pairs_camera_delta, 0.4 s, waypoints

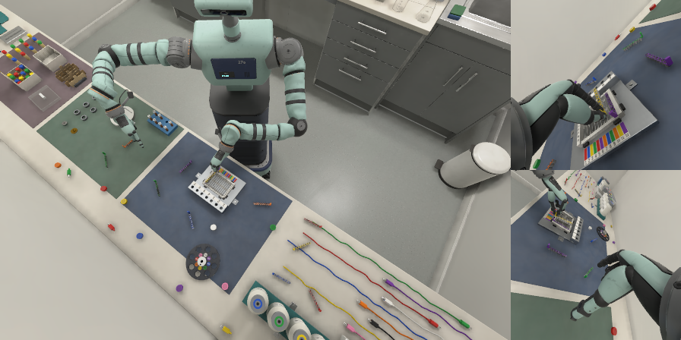R -491 -139 957, 3 38 92, 48 81 -35, 60, tips 13 -10 103, 13 89 103, 5 37 62. L -176 -4 1040, -12 54 83, 51 -69 52, 0, tips 13 -34 105, 14 -46 106, 5 -37 57. Base. Camera 1012, -2 -38 -92

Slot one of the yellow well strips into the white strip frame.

R: position x=+0 y=+0 z=+0 rotation rx=+0.0 ry=-0.1 rz=+0.0 grip=+1 thumb thumb_x=+0 thumb_y=-1 thumb_z=+0 index index_x=+0 index_y=+0 index_z=+0 middle middle_x=+0 middle_y=+0 middle_z=-1 | L: position x=+0 y=+2 z=+7 rotation rx=-2.4 ry=-1.4 rz=+0.1 thumb thumb_x=+1 thumb_y=-7 thumb_z=-2 index index_x=+1 index_y=+7 index_z=-2 middle middle_x=+0 middle_y=+0 middle_z=+0 | base forward=+0 left=+0 turn_left=+0.0
